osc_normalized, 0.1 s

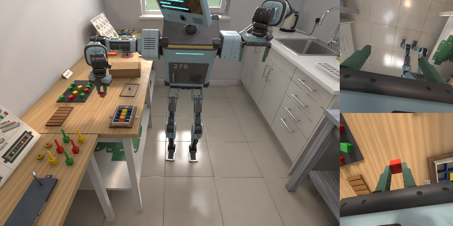R 393 -500 96, -14 -15 -98, 2 99 -16, 24. L 332 320 299, 0 0 -100, 0 -100 0, 110. Base. Camera 1331 -51 675, -80 -5 -60, -6 100 1

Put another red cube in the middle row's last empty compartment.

[0.047, 0.141, 0.001, -0.021, 0.020, 0.011, 0.59, 0.000, 0.000, 0.000, 0.000, 0.000, 0.000, -1.00, 0.000, 0.000, 0.000]
